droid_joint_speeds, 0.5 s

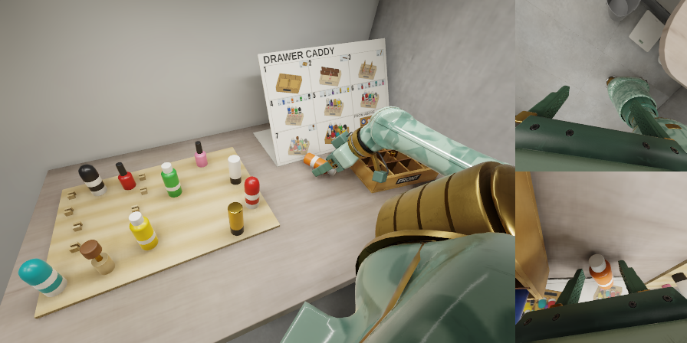R joints 134 134 -119 118 93 -72 -168, 329 -576 852, 57 -4 -82, 8 100 0, 61. L joints 148 75 -121 134 144 -113 83, 362 317 997, 0 1 -100, -18 -98 -1, 110. Torso joints 244. Base. Head -52 42. Camera 159 -66 1285, 46 -58 -67, -78 -62 0

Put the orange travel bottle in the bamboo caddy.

[-0.01, 0.00, 0.01, 0.01, -0.01, 0.00, 0.02, 0.78, 0.00, 0.00, 0.00, 0.00, 0.00, 0.00, 0.00, 0.00, 0.000, 0.000, 0.000, 0.000, 0.00, 0.00]
